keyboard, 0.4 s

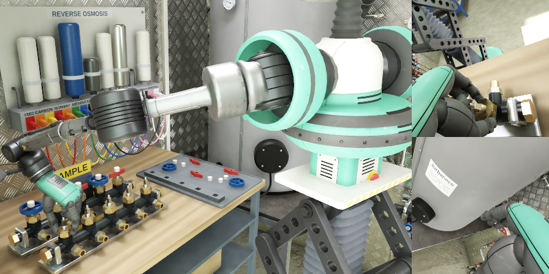R 449 111 1272, 0 100 -1, -13 1 99, 96, tips 15 -12 123, 21 106 124, 4 106 125, -13 107 122, -28 104 102. L -333 513 804, 0 100 1, -97 0 25, 14, tips 19 -26 124, 15 -65 125, 6 -45 62, -10 -43 56, -22 -42 50. Base. Camera 597, 0 32 95, 100 -1 0

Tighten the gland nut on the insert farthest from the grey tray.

L> r1 e6 x14 thumb -1 9 5 index -2 -7 5
